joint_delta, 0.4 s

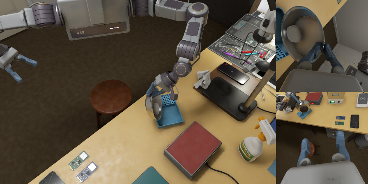R joints 136 100 82 125 69 -36 81, 326 -291 1071, 47 67 -58, 82 -57 1, 72. L joints 99 53 77 93 50 -36 126, 427 166 923, 1 -69 -72, -28 -69 66, 2. Torso joints 434. Base. Camera 940 -4 1662, -58 13 -80, 22 98 0

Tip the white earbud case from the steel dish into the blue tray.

R500500500500499500500500 L383552554433371362536498 B500500500
